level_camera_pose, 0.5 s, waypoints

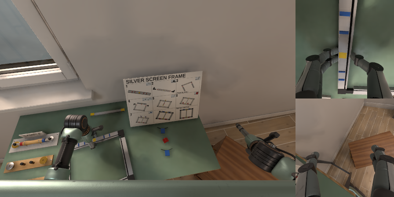R 484 648 213, 46 73 50, 63 13 -77, 126, tips 0 -75 146, 12 74 147, -12 74 147. L -301 784 243, 1 100 -1, 33 -1 -94, 26, tips 0 21 145, 12 -22 146, -12 -22 146. Base. Head 0 56. Camera 801, 0 83 56, 100 0 0
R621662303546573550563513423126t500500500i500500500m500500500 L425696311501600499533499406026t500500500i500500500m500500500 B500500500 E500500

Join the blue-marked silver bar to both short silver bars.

L425697310501600498534498406011t500485495i500512496m500512496 E499500
